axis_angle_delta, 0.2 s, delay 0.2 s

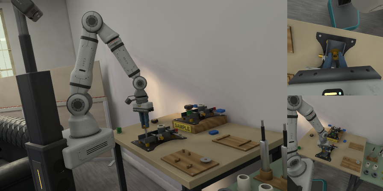R 279 -222 108, 0 1 -100, 13 99 1, 20. Base. Camera -601 -961 417, 77 63 -13, 61 -78 -14

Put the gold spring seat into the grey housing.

position: 0.0 0.1 -1.0; rotation: -0.93 -0.08 0.36 0.1; gripper: 0.0
base: 0.0 0.0 0.0
